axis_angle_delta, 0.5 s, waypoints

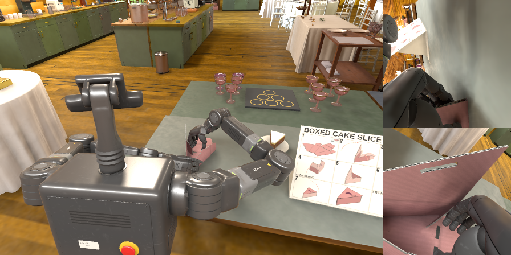R 537 -161 825, 0 0 -100, 47 88 0, 40, tips 15 19 124, 20 74 125, 4 75 125, -12 75 122, -28 77 109. L 404 -144 807, 73 -28 -62, 35 93 0, 21, tips 15 -19 124, 21 -54 126, 4 -56 124, -12 -58 121, -28 -88 110. Base. Camera -343 -259 1508, 83 12 -54, 12 -99 -3

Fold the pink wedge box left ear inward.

right position: 2.8 -2.6 3.2; rotation: 0.01 0.01 -1.00 13.7; gripper: 4.0; thumb: 0.0 0.0 0.0; index: 0.2 -0.1 0.1; middle: 0.0 -0.1 0.0; ring: 0.0 -0.1 0.0; little: 0.0 0.0 0.0
left position: 0.1 0.1 -0.3; rotation: 0.71 0.58 0.39 0.3; gripper: 0.6; thumb: 0.4 -4.0 -1.4; index: -0.3 2.6 -1.3; middle: 0.1 1.1 -0.5; ring: 0.0 0.0 -0.1; little: 0.0 0.0 0.0
base: 0.0 0.0 0.0
